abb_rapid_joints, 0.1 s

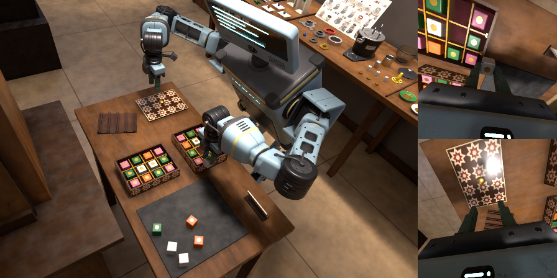R joints 132 68 -85 125 101 -100 60, 413 -308 149, 1 0 -100, 3 100 0, 45. L joints 133 35 -95 122 99 -86 91, 407 112 99, 0 0 -100, -8 100 0, 29. Torso joints 337. Base. Camera 880 624 968, -45 -50 -74, -82 57 11
T_ROB_R: MoveAbsJ [132.1,67.6,-84.9,124.5,101.3,-99.6,59.8], vmax, fine, tool0;
T_ROB_R: g_MoveTo 45.3;
T_ROB_L: MoveAbsJ [133.1,34.9,-95.2,122.4,98.6,-85.9,91.5], vmax, fine, tool0;
T_ROB_L: g_MoveTo 29.4;
Set_torso [337.0];
Set_base [0.0,0.0,0.0];

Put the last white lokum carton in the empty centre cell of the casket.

T_ROB_R: MoveAbsJ [132.1,67.7,-85.0,124.6,101.3,-99.5,59.7], vmax, fine, tool0;
T_ROB_L: MoveAbsJ [132.5,27.0,-93.9,121.6,98.7,-85.3,95.4], vmax, fine, tool0;
T_ROB_L: g_MoveTo 26.7;
